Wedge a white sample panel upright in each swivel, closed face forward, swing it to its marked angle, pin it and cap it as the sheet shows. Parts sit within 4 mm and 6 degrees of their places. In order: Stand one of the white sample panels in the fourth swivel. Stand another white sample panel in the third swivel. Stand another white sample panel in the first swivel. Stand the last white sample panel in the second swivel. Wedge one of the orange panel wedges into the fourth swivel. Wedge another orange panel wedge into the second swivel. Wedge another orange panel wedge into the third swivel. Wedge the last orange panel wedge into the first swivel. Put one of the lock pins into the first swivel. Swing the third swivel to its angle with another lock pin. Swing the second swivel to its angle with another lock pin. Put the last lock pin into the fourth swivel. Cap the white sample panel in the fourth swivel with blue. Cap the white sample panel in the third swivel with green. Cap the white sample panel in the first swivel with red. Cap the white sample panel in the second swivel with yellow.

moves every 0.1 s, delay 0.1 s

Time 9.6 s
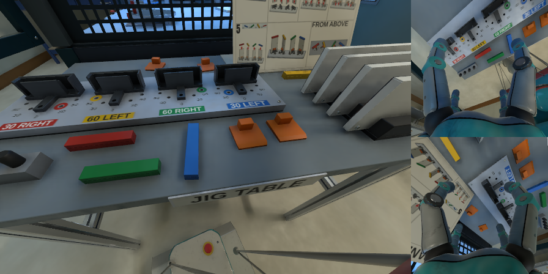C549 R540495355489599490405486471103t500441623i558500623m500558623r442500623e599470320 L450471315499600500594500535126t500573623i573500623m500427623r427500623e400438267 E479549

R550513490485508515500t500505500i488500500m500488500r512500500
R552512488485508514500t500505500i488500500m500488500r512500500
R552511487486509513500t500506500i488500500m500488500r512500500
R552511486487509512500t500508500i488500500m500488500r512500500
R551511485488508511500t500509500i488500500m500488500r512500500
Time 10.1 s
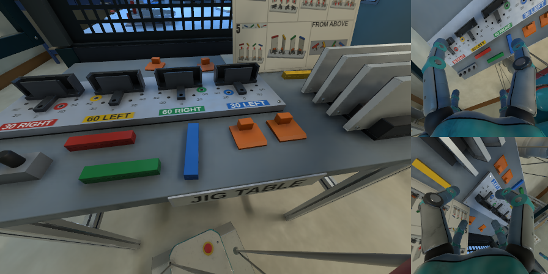C549 R564501350463588471409459491080t500449623i542500623m500542623r458500623e617473307 L450471315499600500594500535126t500573623i573500623m500427623r427500623e400437267 E479549

R551510484488509510500t500509500i489500500m500489500r511500500
R551510483489510509500t500511500i495500500m500495500r505500500
R551510482490510508500t500512500i496500500m500496500r504500500
R551509481490510507500t500506500e517488474
R550509480491511507500t500508498i484500495m500484495r516500495
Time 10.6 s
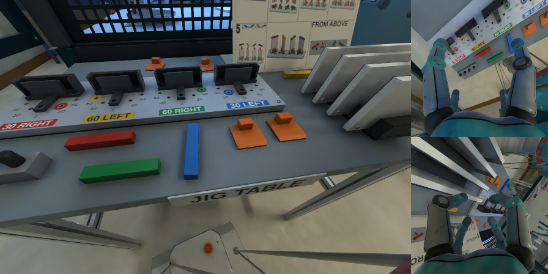C549 R594508339441572463420444519051t500466623i531500623m500531623r469500623e633469287 L450471315499600500594500535126t500573623i573500623m500427623r427500623e400437267 E479549

R550509479492512506500t500504500i499500500m500499500r501500500
R549510477493512505500t500509498i489500497m500489497r511500497
R548511475493513504500t500500501i506500502m500506502r494500502
R545515473493513504500t500499501
R541518470494514505500
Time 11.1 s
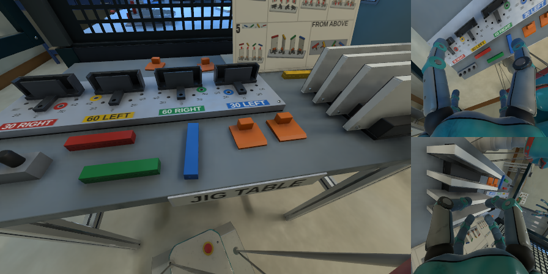C549 R617513328428562469431440542039t500472622i524500622m500524622r476500622e637465277 L450471315499600500594501535126t500573623i573500623m500427623r427500623e400437267 E479549

R534523468494514506500
R525525466493513508500i502500500m500502500r498500500
R513523471494511509500
R501518480496509509500e505522478
R494511489498506508500e503520484
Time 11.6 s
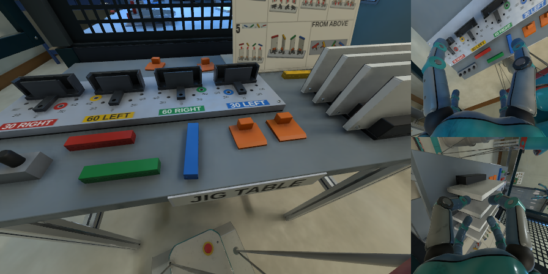C549 R630525312413546484455437564046t500471623i530500623m500530623r470500623e642474263 L450471315499600500594501535126t500573623i573500623m500427623r427500623e400437267 E479548

R494505495499504505500e501511489
R496501498
R498500499500500501500
hold
hold
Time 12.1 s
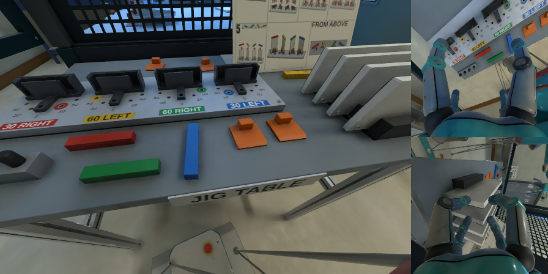C549 R628527311410542486460436565046t500471623i530500623m500530623r470500623e643477260 L450471315499600500594500535126t500573623i573500623m500427623r427500623e400437267 E479549

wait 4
R500498499
hold
hold
R499499499
R495501497500501499500e502502493
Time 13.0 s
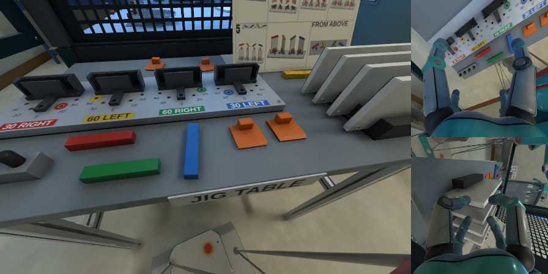C549 R628527311410542486460436565046t500471623i530500623m500530623r470500623e643477260 L450471315499600500594501535126t500573623i573500623m500427623r427500623e400438267 E479549

R489503494e503504487
R484505493500500499500e502503485
R481507494500500499500
R481508495e501507488
R484507495e500511487
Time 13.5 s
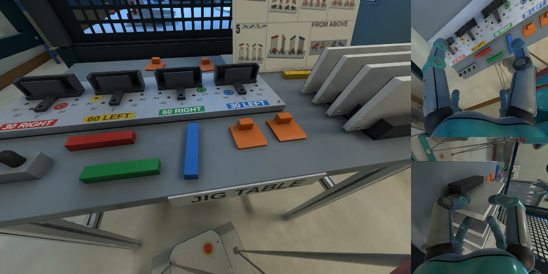C549 R619530308411543487459436566046t500471623i530500623m500530623r470500623e644479253 L450471315499600500594501535126t500573623i573500623m500427623r427500623e400437267 E479548

R490504495e500508491
R495501496
R498500498
hold
hold
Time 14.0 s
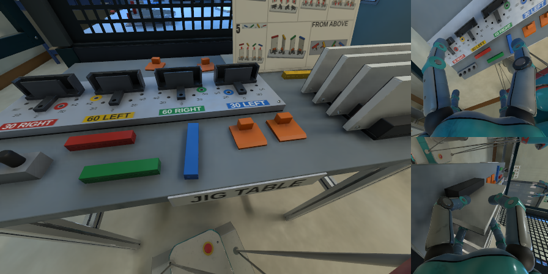C549 R616532307411543487460436566046t500471623i530500623m500530623r470500623e644481250 L450471315499600500594501535126t500573623i573500623m500427623r427500623e400437267 E479549

hold
Rt500505500i495500500m500495500r505500500
hold
Rt500505500
Rt500505500i495500500m500495500r505500500
Rt500505500i495500500m500495500r505500500
Rt500505500i495500500m500495500r505500500
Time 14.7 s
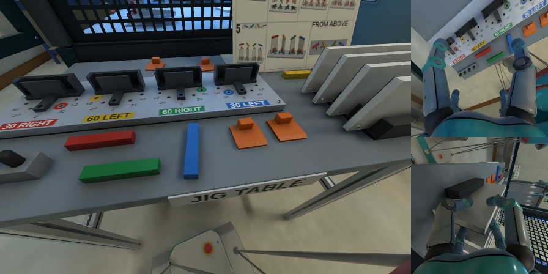C549 R616532307411543487460436566033t500478623i524500623m500524623r476500623e644481251 L450471315499600500594501535126t500573623i573500623m500427623r427500623e400437267 E479549

Rt500505500i495500500m500495500r505500500
Rt500505500i495500500m500495500r505500500
Rt500505500i495500500m500495500r505500500
Rt500505500i495500500m500495500r505500500
Rt500505500i495500500m500495500r505500500
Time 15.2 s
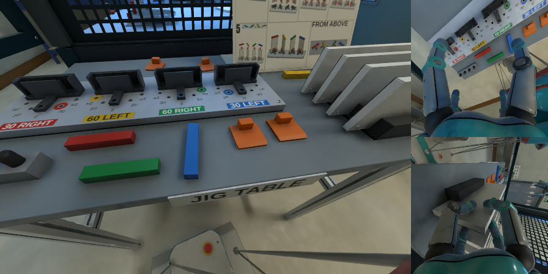C549 R616532307411543487460436566018t500485623i517500623m500517623r483500623e644481251 L450471315499600500594501535126t500573623i573500623m500427623r427500623e400437267 E479549

Rt500505500i495500500m500495500r505500500
Rt500505500i495500500m500494500r505500500
Rt500501500i494500500m500494500r506500500
Ri494500500m500494500r506500500
Ri499500499m500498499r506500499
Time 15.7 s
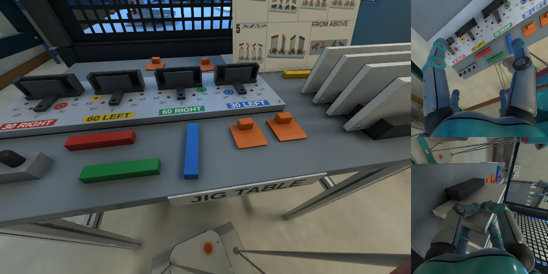C549 R616532307411543487459436566008t500490624i511500624m500512624r489500624e644481251 L450471315499600500594501535126t500573623i573500623m500427623r427500623e400437267 E479549

Rt500514492i482500488m500482488r516500489
Rt500525483i467500473m500468473r530500474
Rt500531474i460500459m500462461r537500460
Ri462500461m500464465
R500494499
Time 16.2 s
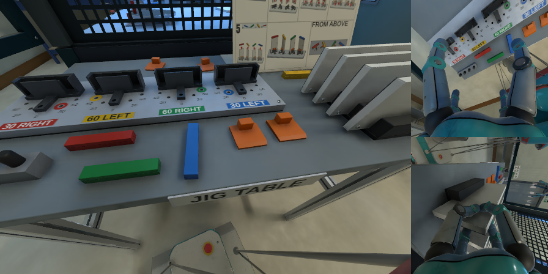C549 R616532307411543487459437566000t500493622i508500622m500507621r493500622e644481251 L450471315499600500594501535126t500573623i573500623m500427623r427500623e400437267 E479549

R500487499t500528476
R500477499e502492496
R500465499e502493492
R495458499495494501500
R484458501487483503500
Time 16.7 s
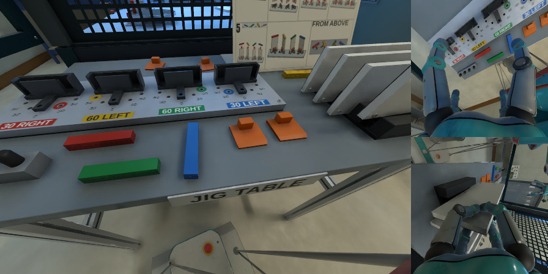C549 R616518307411543483458438566000t500493622i508500622m500507622r493500622e644475249 L450471315499600500594501535126t500573623i573500623m500427623r427500623e400437268 E479549

R472462504485476503500
R462465506487476502500e492479543
R455468506493478500500e490478539
R453472509499482500500e488478536
R453476512504487500500i462499460m500465466r537499461e488483531
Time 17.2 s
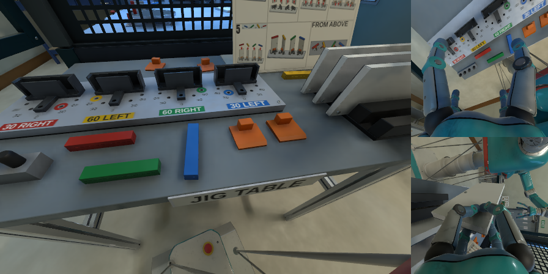C549 R595501309426535442433448554000t500493622i508500622m500507622r493500622e640464271 L450471315499600500594501535126t500573623i573500623m500427623r427500623e400437267 E479549

R454478515507492501500e489489526
R454480515508496502500
R452482517507500504500
R451484519504503504500
R450485520501505504500
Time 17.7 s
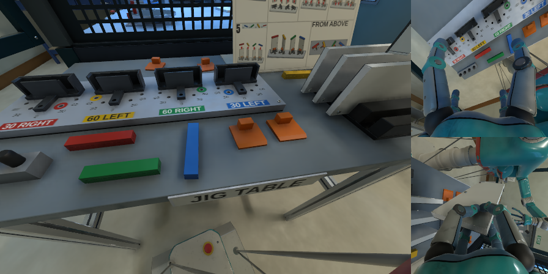C549 R569491319429539441431441542000t500493622i508500622m500507622r493500622e635467283 L450471315499600500594501535126t500573623i573500623m500427623r427500623e400437267 E479549

R450486519499506502500
R449486519498505498500
R449486519498505493500e474509536
R448486519498505489500i462499459m501465467r537499460
R449487518499506484500i462499459m501465467r537499460
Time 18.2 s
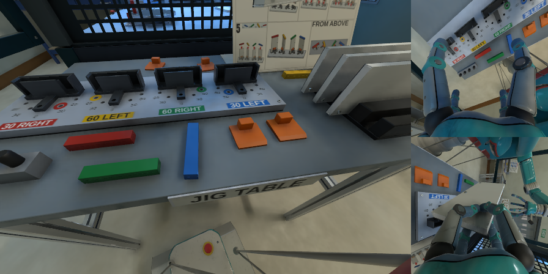C549 R545485328428543445431446549000t500493622i508500622m500507622r493500622e626474297 L450471315499600500594501535126t500573623i573500623m500427623r427500623e400437267 E479549

R451487517501506479500i462499459m501465467r537499460
R453488516503507476500i462499459m501465467r537499460
R456489514506508473500i462499459m501465467r537499460e455473532
R462490512509508471500i462499459m501465467r537499460e455466527
R470492510512508470500i462498459m501465467r537498460e454464521
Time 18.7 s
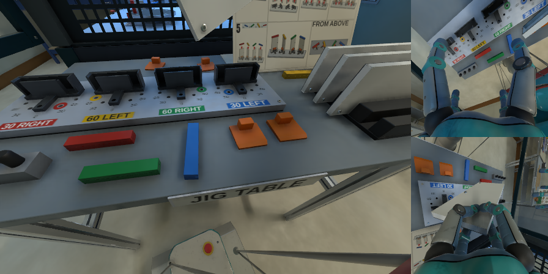C549 R519480338451576458420480557000t500493622i508500622m500507622r493500622e599463320 L450471315499600500594501535126t500573623i573500623m500427623r427500623e400437267 E479549

R477495508514508470500i462498460m501465468r537498460
R483497507516507470500i462498460m501465468r537498460
R487499506516505471500i462498460m501466468r537498460e459469506
R489501503516504471500i462498460m501466468r537498460e460464501
R492503501515502471500i462498460m501466468r537498460e460461496
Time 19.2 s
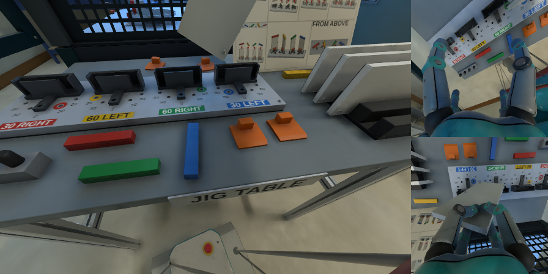C549 R511480343494598483423506563000t500493622i508500622m500507622r493500622e580450325 L450471315499600500594501535126t500573623i573500623m500427623r427500623e400437267 E479549

R493506500514500471500i462498459m501466468r537498459e457464493
R495507500511499475500i462498459m501466468r537498459e460472492
R498506499507499481500i462498459m501466468r537498459e469481492
R500504499504499488500i462498459m501466468r537498459e479488494
R501502499502499493500i462498459m501466468r537498459e487492496
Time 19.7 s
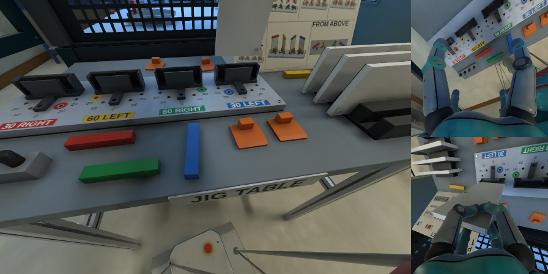C549 R509485344539592502430528566000t500493622i508500622m500507622r493500622e558432321 L450471315499600500594501535126t500573623i573500623m500427623r427500623e400437267 E479549

R500500499501499496500i462498459m501466469r537498459
Ri462498459m501466469r537498459
Ri462498459m501466469r537498459
R501498499i462498459m501466469r537498459
Ri462498459m501466469r537498459
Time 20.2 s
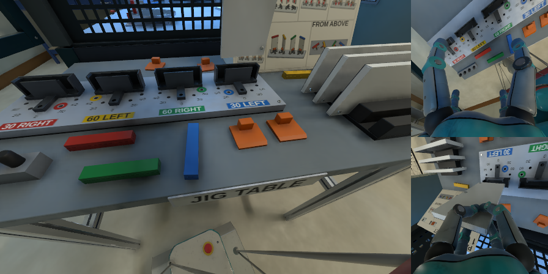C549 R509485344542591503431530566000t500493622i508500622m500507622r493500622e556431321 L450471315499600500594501535126t500573623i573500623m500427623r427500623e400437267 E479549

Ri462498459m501466469r537498459
Ri462498458m501466469r537498459
Ri461498459m501466470r537498459
Ri461498459m501466470r537498459
Rt501528476i461498458m501467470r537498459
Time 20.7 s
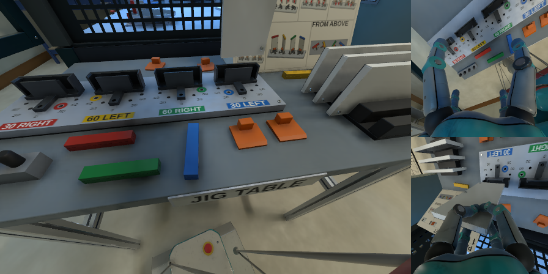C549 R509485344542591503431530566000t500493622i508500622m500507622r493500622e556431321 L450471315499600500594501535126t500573623i573500623m500427623r427500623e400437267 E479549

Rt501528476i461498458m501467470r537498459
R500498498t501528476i461498458m501467470r537498459
Rt501528476i461498458m501467470r537498458
Rt501528476i461498458m501467470r537498458
Rt501528476i461498458m501467470r537498458
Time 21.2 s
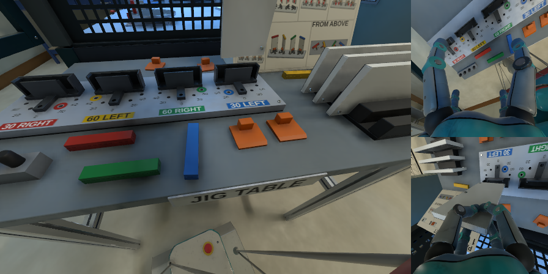C549 R509485344542591503431530566000t500493622i508500622m500507622r493500622e556431321 L450471315499600500594501535126t500573623i573500623m500427623r427500623e400437267 E479549

R501498499t501528476i461498458m501467471r537498459
Rt501528476i461498458m501467471r537498459
R501502499500499501500t501528476i461498458m501467471r537498458e502498499
R501506499500498503500t501528476i461498458m501467471r537498458e505497499
R501508499500498503500i461498458m501467472r537498459e505497499
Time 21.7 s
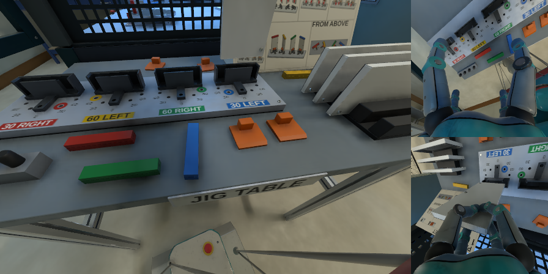C549 R509487344540592504429528564000t500493622i508500622m500507622r493500622e557430321 L450471315499600500594501535126t500573623i573500623m500427623r427500623e400437267 E479549

R501509499500498502500i461498458m502467472r537498459e503499500
R501510500i461498458m502467472r537498459e502502501
R501511500i461498458m502467472r537497459e501505502
R501512498i461497458m502467472r537497459e500505502
R500513497i461497458m502468472r537497459
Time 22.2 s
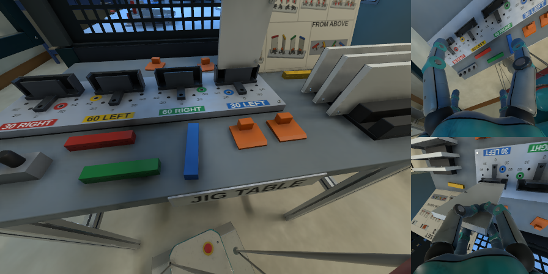C549 R509494344538592504427527563000t500493622i508500622m500507622r493500622e558432321 L450471315499600500594501535126t500573623i573500623m500427623r427500623e400437267 E479549

R500512497i461497458m502468472r537497459
R500510498t501528476i461497457m502468472r537497458
R500507499t501528476i461497457m502468472r537497458
R500504499t501528476i461497457m502468472r537497458
R501501499t501528476i461497457m502468472r537497458
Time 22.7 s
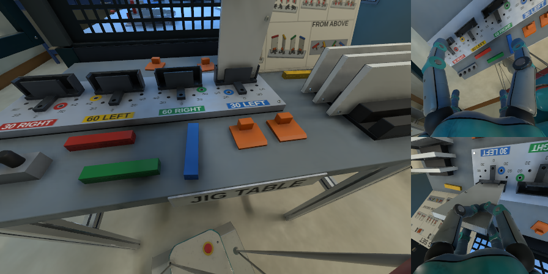C549 R509499343538592505427527563000t500493622i508500622m500507622r493500622e558434322 L450471315499600500594501535126t500573623i573500623m500427623r427500623e400437267 E479549

Rt501528476i461497457m502468472r537497458
Rt501528476i461497457m502468472r537497458
Rt501528476i461497457m502468472r537497458
Rt501528476i461497457m502468473r537497458
Rt501528476i461497457m502468473r537497458
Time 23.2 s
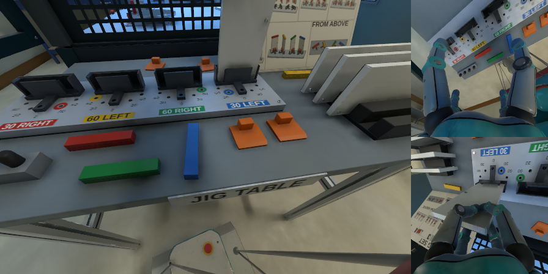C549 R509500343538592505427527563000t500493622i508500622m500507622r493500622e558434322 L450471315499600500594501535126t500573623i573500623m500427623r427500623e400437267 E479549

R500499499t501522483i467498470m502475481r532498470
Rt500508495i487499492m501490495r513499492
Rt500499500i501500500m500501500r499500500
Rt500498500i502500500m500502500r498500500
Rt500497500i503500500m500503500r497500500
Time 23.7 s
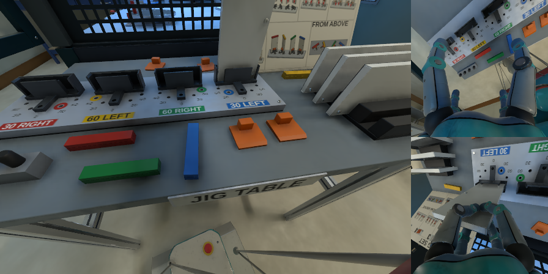C549 R509500343538592504427527563004t500491623i510500623m500508623r491500623e558434322 L450471315499600500594501535126t500573623i573500623m500427623r427500623e400437267 E479549

Rt500497500i504500500m500504500r496500500
Rt500487500i512500500m500514500r486500500
Rt500479500i523500499m500523500r477500499
Ri519500500r480500500
Ri512500500r488500500
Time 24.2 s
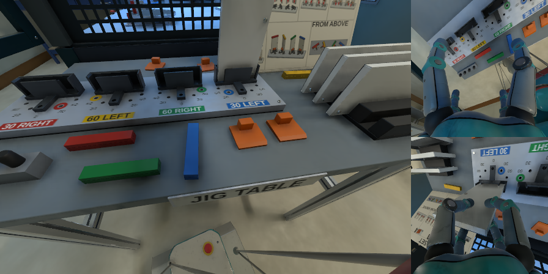C549 R509500343538592504427527563043t500471623i529500623m500528623r472500622e558434322 L450471315499600500594501535126t500573623i573500623m500427623r427500623e400437267 E479549

Rt500496500m500505500
Ri501500500
R500497499 L500499498
R498493501 L498500493e494496495
R495487503 L495501487e489492490
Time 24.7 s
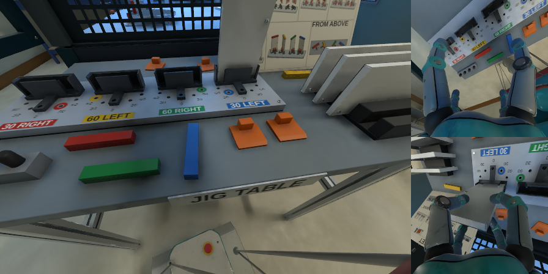C549 R509499343538592504427527563052t500467623i533500623m500532623r467500623e557434322 L450471314499600500594501535126t500573623i573500623m500427623r427500623e399437266 E479549

R492479501 L490502476e481494486
R490473499499500502500 L487504467499501500500e473499482
R492473498493501509500 L484505460
R497476499485502517500 L482507457
R507479500480503522500 L484507458500500500500
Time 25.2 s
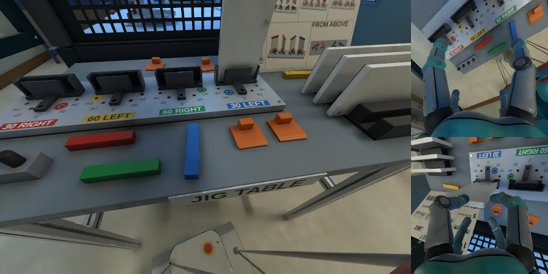C549 R505488344530595497426525562052t500467623i533500623m500532623r467500623e556431321 L443474300499600500594501534126t500573623i573500623m500427623r427500623e388436259 E479549

R516480500477502524500 L486505463500499500500
R526481500475501524500 L490504472
R534484501475500524500e544516500 L493502481
R543489501477497525500 L496501488500500500500
R548493501479495526500 L498500493
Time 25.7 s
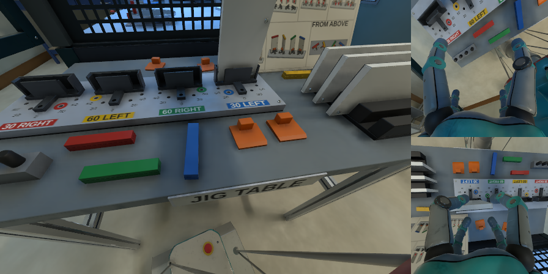C549 R519478343484586452416514553052t500467623i533500623m500532623r467500623e582440322 L437477284500600501594500535126t500573623i573500623m500427623r427500623e376437247 E479549

R553501501483495526500
R554509502487496525500
R554516502491498523500e541521484
R553521501494500520500e536517483
R552523499497502517500
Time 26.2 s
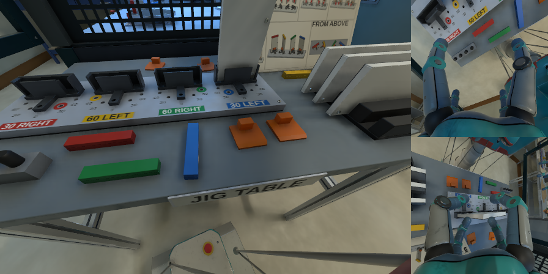C549 R547484344454559434414486548052t500467623i533500623m500532623r467500623e605452315 L436477283500600500594500535126t500573623i573500623m500427623r427500623e375437247 E479549

R552523498499504515500
R552522497501505513500
R551522496503506510500
R552520494505507508500
R553519493506508506500
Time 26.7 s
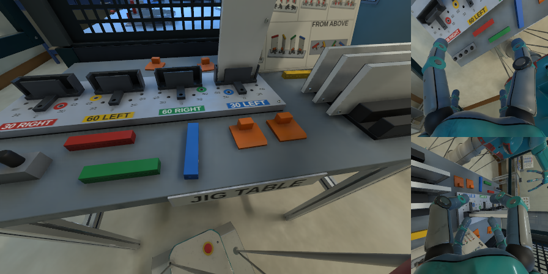C549 R574496342435549442424466556052t500467623i533500623m500532623r467500623e621458303 L436477283500600500594500535126t500573623i573500623m500427623r427500623e375437247 E479549

R553518492506509503500
R552516491506509501500
R552515489506509500500 L500499499
R552515487507508499500
R552516485507508498500
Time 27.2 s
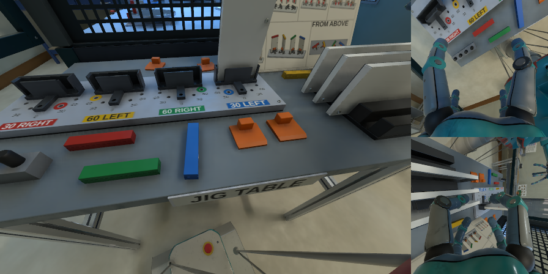C549 R600504338426552458435458563052t500467623i533500623m500532623r467500623e628456293 L436477283500600500594500535126t500573623i573500623m500427623r427500623e375437247 E479549

R549516484506508498500
R540515485504506499500
R530515486503504499500
R525515486502504500500
R521515487502504501500
